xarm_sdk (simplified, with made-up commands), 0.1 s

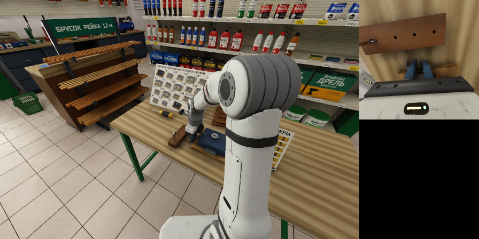R 503 58 13, 1 0 -100, 81 -59 1, 18. Base. Camera 9 148 563, 77 -2 -64, -3 -100 0
arm.set_servo_cartesian([503.2, 58.0, 13.0, 179.7, -0.2, 54.0])
arm.set_gripper_position(142)
base.move(0.0, 0.0, 0.0)

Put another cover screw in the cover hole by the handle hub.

arm.set_servo_cartesian([502.4, 58.0, 12.8, 179.7, -0.2, 54.0])
arm.set_gripper_position(3)
